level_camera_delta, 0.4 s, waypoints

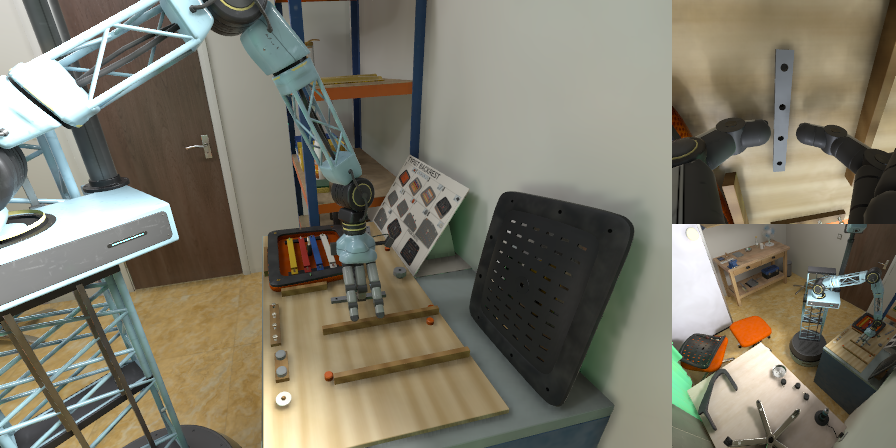R 30 558 737, 2 99 -14, 12 -14 -98, 25, tips 0 -26 158, 30 124 157, 0 22 160, -30 125 157. Base. Camera 588, -2 43 90, 100 5 0

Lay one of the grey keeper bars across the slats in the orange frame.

R499510499500500500499t500500500i500499501m500500500r500500500 B500500500
